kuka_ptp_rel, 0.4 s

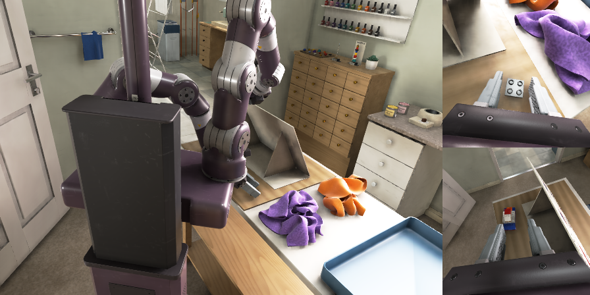R joints 25 5 -2 140 84 38 54, 429 -211 1127, 64 38 -67, 50 -86 -1, 41. L joints -55 42 55 65 142 35 14, 293 -290 829, 9 -76 -65, -99 -12 0, 48. Torso joints 737. Base. Camera -697 -266 1549, 87 10 -49, 15 -99 5

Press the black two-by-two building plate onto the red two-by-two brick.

L: PTP_REL {A1 0.04, A2 0.11, A3 0.00, A4 -0.18, A5 -0.27, A6 0.01, A7 -0.43}
L: GRIP(8.1)
